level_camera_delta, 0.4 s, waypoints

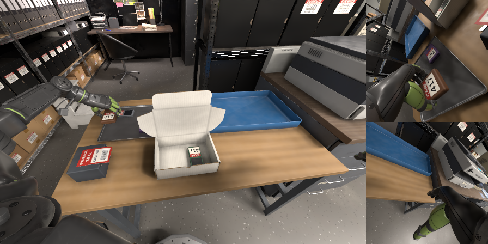R 467 327 156, 0 100 0, 34 0 94, 96, tips 15 -12 123, 21 106 124, 4 106 125, -13 107 122, -28 104 102. L -376 458 543, -5 95 30, -99 0 -15, 65, tips 15 -8 124, 21 -87 126, 4 -87 125, -12 -83 122, -28 -85 109. Base. Head 20 43. Camera 549, 0 68 73, 100 0 0

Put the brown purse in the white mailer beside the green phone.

R500500500500500500500 L580456382500514500485t500485499i500508500m500508499 B500500500 E500500
